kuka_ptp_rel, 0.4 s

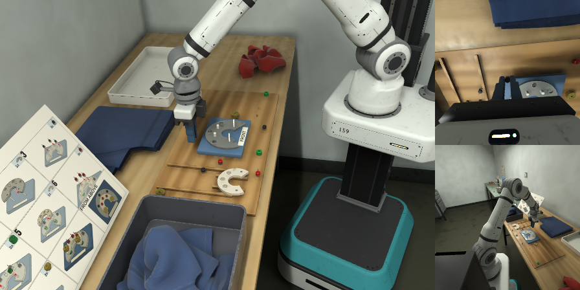R joints 43 36 98 0 46 27, 467 -382 64, 0 0 -100, -94 -35 0, 11. Torso joints 445. Base. Camera 1149 189 721, -64 -46 -62, -54 84 -6

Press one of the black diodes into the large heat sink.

PTP_REL {A1 4.34, A2 -5.69, A3 9.84, A4 -0.07, A5 -4.14, A6 -4.27}
GRIP(0.0)
